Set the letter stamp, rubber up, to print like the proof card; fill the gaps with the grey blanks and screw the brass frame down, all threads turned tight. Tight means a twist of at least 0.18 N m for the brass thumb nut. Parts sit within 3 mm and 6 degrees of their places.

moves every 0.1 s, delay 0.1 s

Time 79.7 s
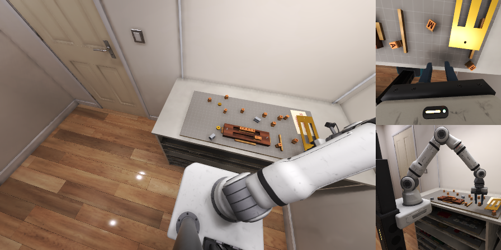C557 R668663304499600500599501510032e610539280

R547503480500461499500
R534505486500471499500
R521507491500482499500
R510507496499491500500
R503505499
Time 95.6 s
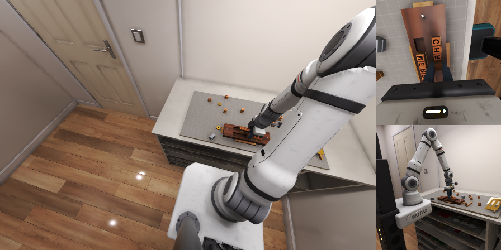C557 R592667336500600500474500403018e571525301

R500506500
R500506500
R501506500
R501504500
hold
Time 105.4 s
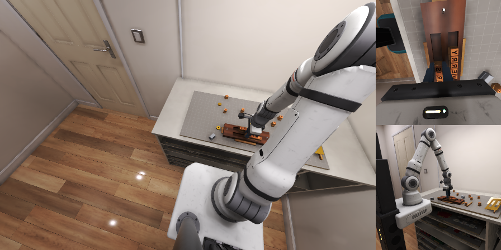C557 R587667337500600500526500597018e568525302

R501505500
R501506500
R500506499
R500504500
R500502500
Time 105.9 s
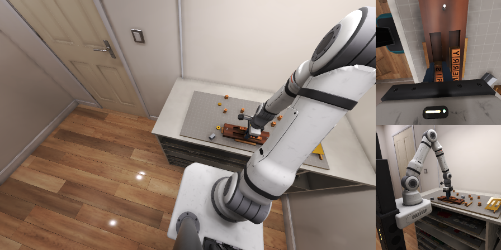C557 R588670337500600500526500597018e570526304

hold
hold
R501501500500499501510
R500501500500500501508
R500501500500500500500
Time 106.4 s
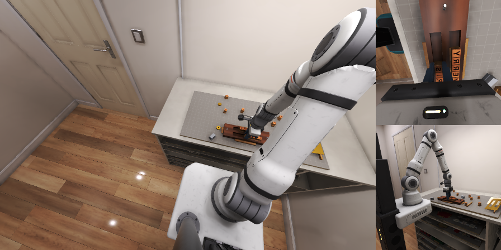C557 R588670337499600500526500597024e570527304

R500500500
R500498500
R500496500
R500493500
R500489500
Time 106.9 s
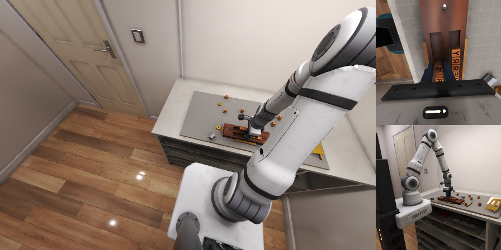C557 R588669337499600500526500597026e569526303

R499486504500502500506
R498487511500505500500
R496490523500509500500
R494494539500515500500
R491498552500521500500
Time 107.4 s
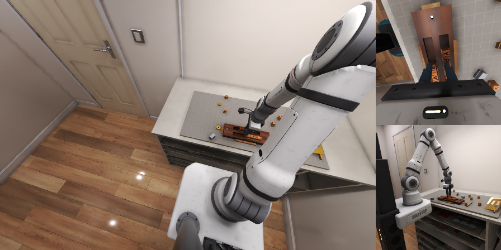C557 R586663347499600500538500592032e566525303

R490500561500524500500
R489500565500526500500
R489500566501527500500
R488500566501527500500
R489500566500527500500
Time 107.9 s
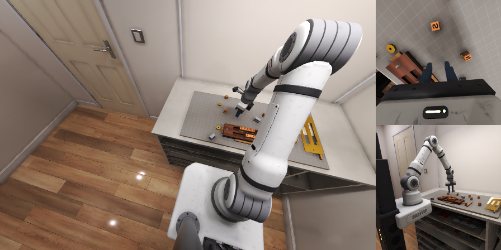C557 R581663380500600500576500565032e563536320

R489499567500527500500
R489500566501526500500
R489500562501525500500
R490501556501523500500
R493503545501519500500
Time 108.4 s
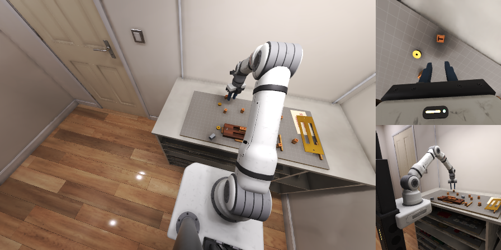C557 R575663414500600499597500525032e560554337

R496506530501512500500
R498507517501507500500
R499505507
R499504502
hold
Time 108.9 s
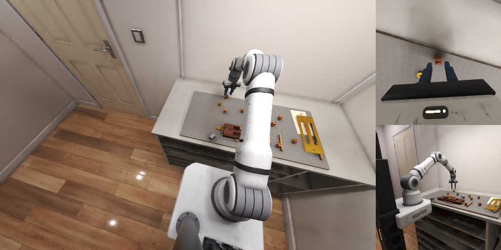C557 R574666423500600500599500512032e560563342

hold
hold
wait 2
R500502500
R500504500
R500507500
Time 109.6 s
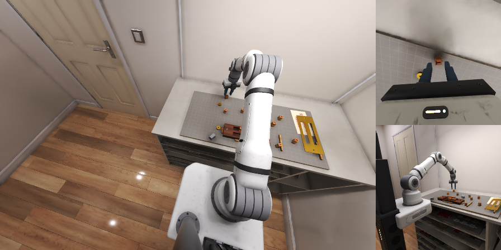C557 R574667423500600500599500512032e560563343

R500510500
R500511500
R500511500
R500508500
R500505500
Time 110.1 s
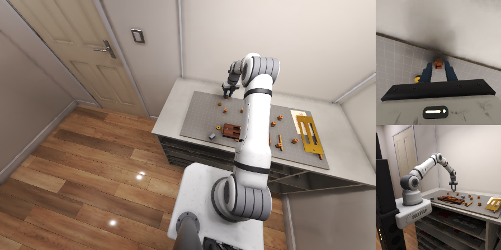C557 R574673423500600500599500512032e560566344

R500502500
hold
R500500499500499500468
hold
hold
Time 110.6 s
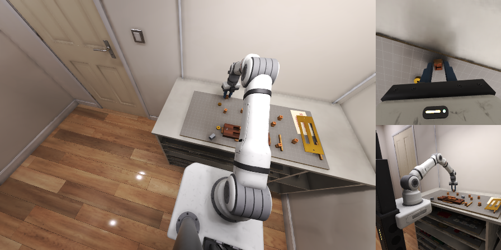C557 R574673423500600500599500513020e560566344

hold
hold
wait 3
R500496500
R500492500
R500486500
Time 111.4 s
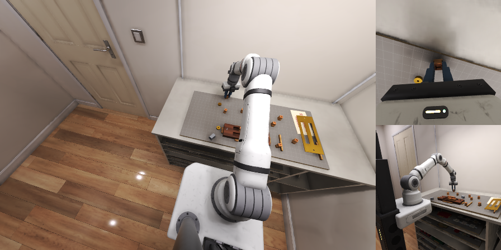C557 R574672423500600500599500513018e560565344

R500481499500501500500
R500477496500503500500
R501477491500506500500
R502480479500514500500
R504486465500523501500
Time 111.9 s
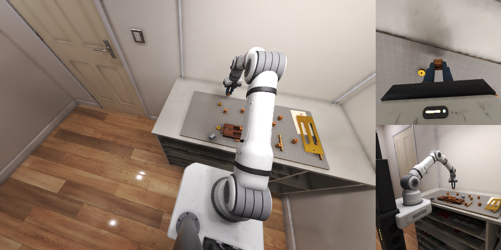C557 R574661418500600500600500503018e559556339

R505493450500533501500
R507497439499540500500
R507499434499544500500
R507499433500545500500
R508500432500546500500
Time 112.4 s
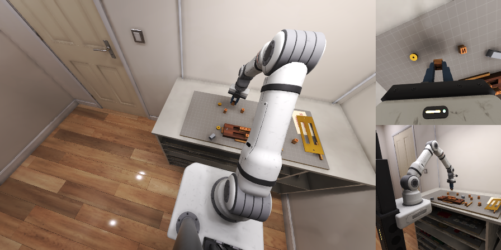C557 R577659388500600501577501437018e561537322

R507500431499546501500
R507500432499545501500
R507500433499545500500
R507500437499543500500
R506501443499538500500
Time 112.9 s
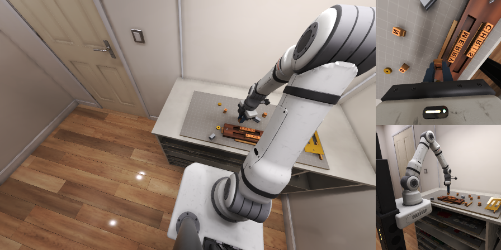C557 R581659353500600501507501400018e562524303

R505504456499529500500
R503507471499520500500
R502511486499510500500
R501512495500504500500
R500510499
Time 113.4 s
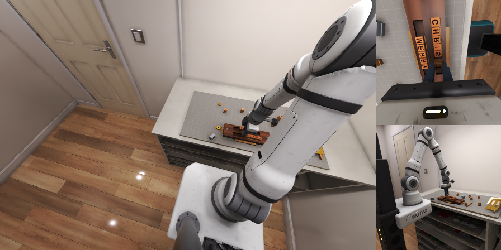C557 R582664339499600500474500403018e564523299

R500507500
R500504500
R500502500
hold
hold
R500500500
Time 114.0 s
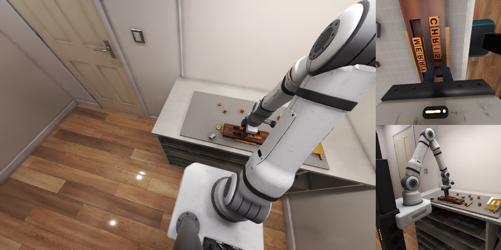C557 R582666339500600500474500403018e565524301

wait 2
R501501500
R503502499
R503504499
R502504499
R501505500
R501505500
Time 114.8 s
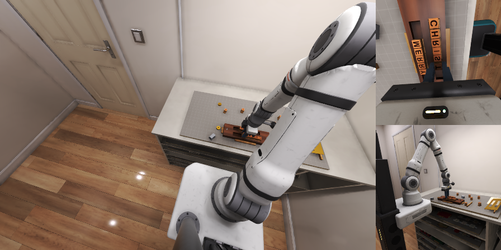C557 R583668338500600500474500403018e567525303

R501506500
R500506499
R500505500
R500502500
hold
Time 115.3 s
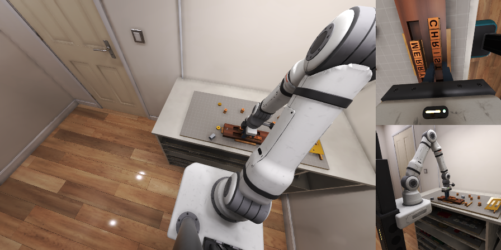C557 R584670338500600500474500403018e568526305

hold
R500500500
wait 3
R500500500500500500510
R500500500500500500508
hold
hold
R500499500
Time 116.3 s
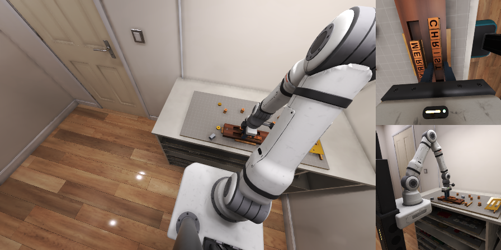C557 R584670338500600500474500403026e568526304

R500498500
R500495500
R500490500
R502487499500500500506
R507487498500501500500
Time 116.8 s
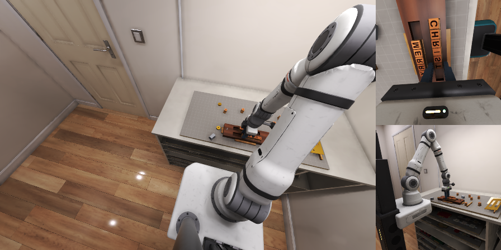C557 R584667338500600500474500403026e566524301

R516488498500503500500
R529492497500505500500
R543496496500506500500
R554499494499508500500
R561500494499510500500
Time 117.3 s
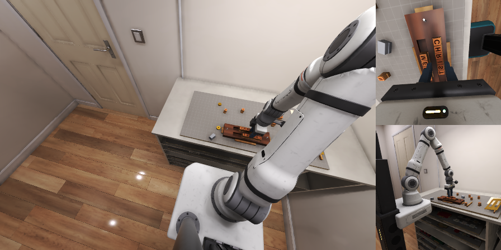C557 R598663337499600500467500406032e574524297

R563500493500511499500
R564500493500510499500
R564500493500510499500
R565500494500510500500
R564501493500511500500
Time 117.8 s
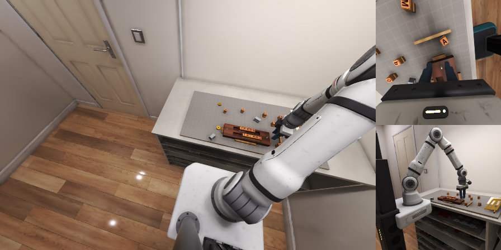C557 R631663333499600500450500414032e591531295

R561501493500510499500
R554502494499509499500
R544503496499507499500
R529506498500505499500
R517507498
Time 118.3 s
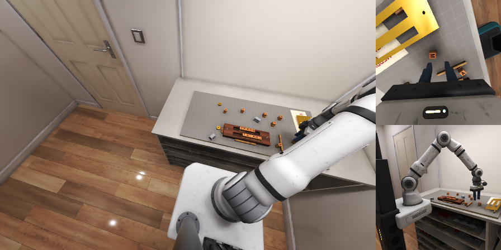C557 R659664330499600499437499423032e604541294

R507505499
R502504500
hold
R500501500
hold
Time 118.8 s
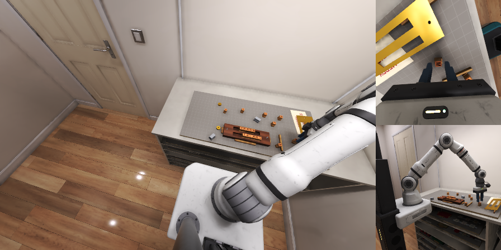C557 R662667330500600500436500423032e606542295

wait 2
R499502500
R500504500
R500507500
R501510499
R500512499
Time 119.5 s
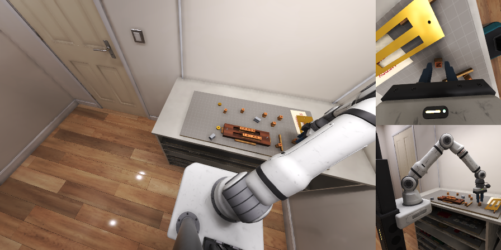C557 R662669330500600500436500423032e607544296

R500511500
R500508500
R500505500
hold
hold
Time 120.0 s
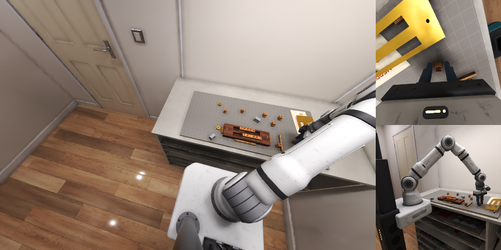C557 R662673330500600500436500423032e609546297

R500500500500500500468
hold
hold
hold
hold
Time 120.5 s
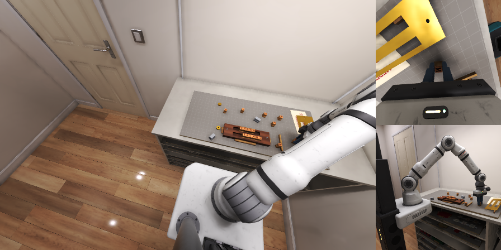C557 R662673330500600500436500423018e609546297

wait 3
R500496500
R500492500
R500485500
R499480499
R497477500500497500500
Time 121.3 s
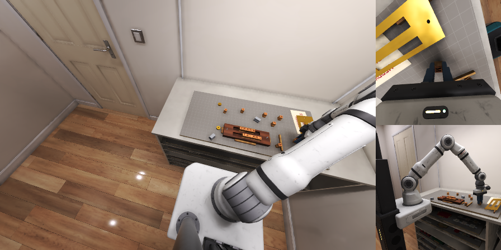C557 R662669330500600500436500423018e607543295

R492477500500491500500
R484481502500480500500
R474487503500469501500
R466494504500458501500
R460498505500451500500
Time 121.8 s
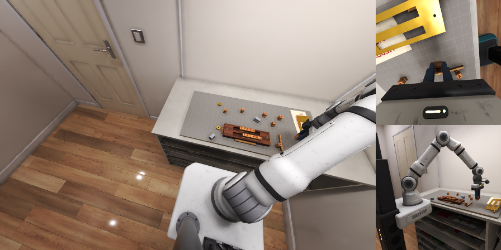C557 R654660331500600500466500406018e598535293

R457500505500448500500
R457500505500447500500
R457500505500447501500
R457499505500447501500
R457499505500447500500
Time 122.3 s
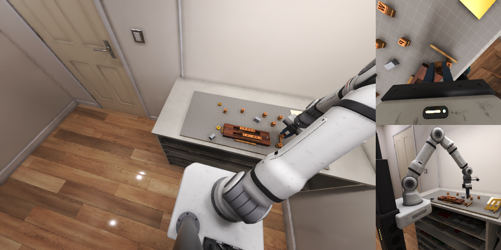C557 R631660334500600500557500418018e586528294

R457500505500447500500
R457500505500446500500
R457500505500446501500
R457499504500447501500
R457500505500447500500
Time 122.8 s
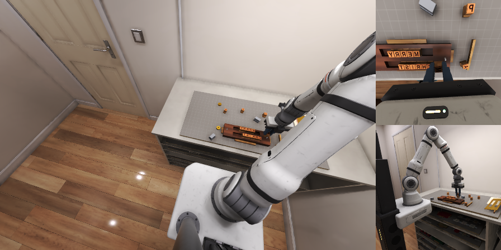C557 R609660336499600500600501501018e575524295

R456500505500447500500
R457500505500447500500
R459499504500449501500
R462500504500452501500
R469504504500462501500
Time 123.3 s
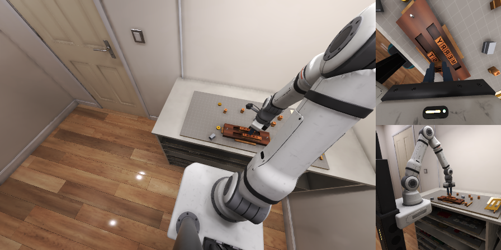C557 R589659338500600500564500576018e566521296

R478507503500473500500
R488511501500485500500
R495512500501494500500
R499511500
R500508500
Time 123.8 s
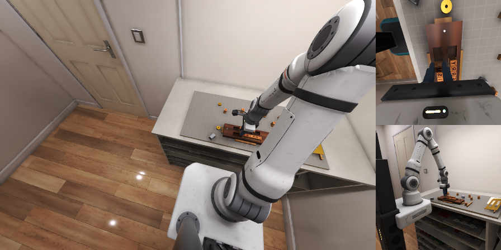C557 R578664340500600500526500597018e563523301

R500504500500500500500
R500502500
hold
hold
hold
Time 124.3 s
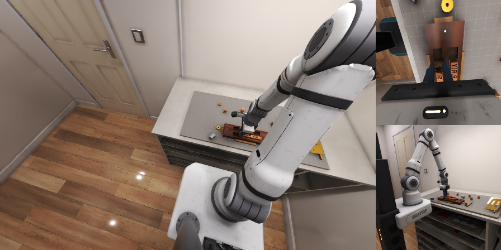C557 R579666340500600500526500597018e563524302

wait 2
R500501500
R501502500500500501500
R501503500
R501504499
R501505499
R501505500
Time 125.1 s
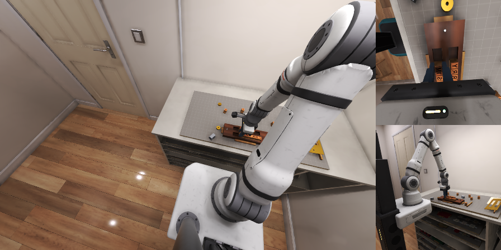C557 R579668340499600500526500597018e564525303

R501506500
R500506500
R500505500
hold
hold
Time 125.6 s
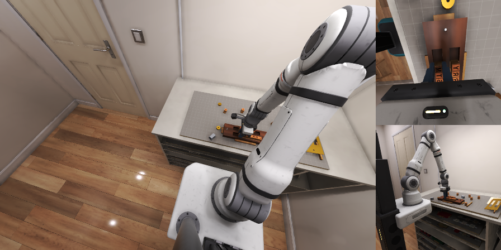C557 R579670340499600500526500597018e565526306

R500500500500500500510
R500500500500500500508
hold
hold
hold
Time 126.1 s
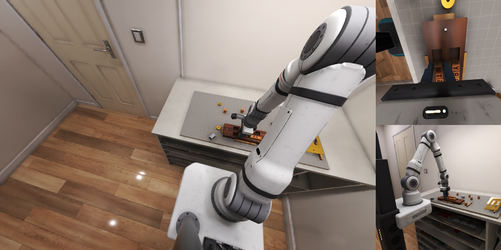C557 R579670340499600500526500597026e565526306

R500498499
R500495499
R500490500
R501486500500501500506
R507485498500504500500
R514487496500509500500
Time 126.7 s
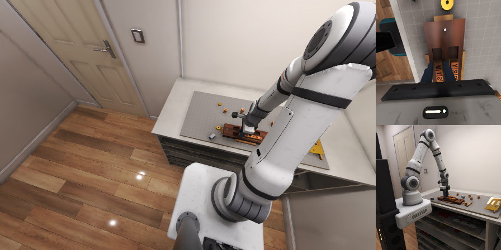C557 R580666339499600500527500596026e564523301

R529492492499519500500
R542496488499528500500
R555499484500536500500
R562500482500541499500
R565500482499543499500
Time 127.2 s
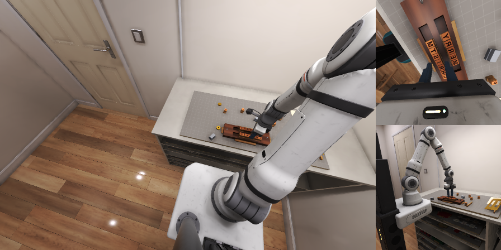C557 R600663334499600500567501574032e575524295

R564500482499543499500
R559501483500539499500
R551502485500534499500
R537505489499525499500
R524507494499516500500
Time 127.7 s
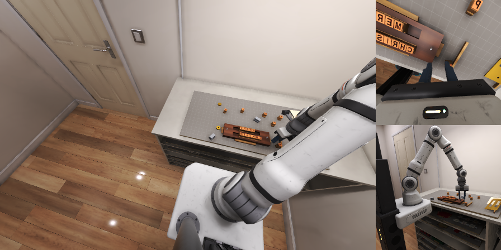C557 R630663325499600500599501514032e590529292

R511507497500508500500
R504505499
R500503500
hold
hold
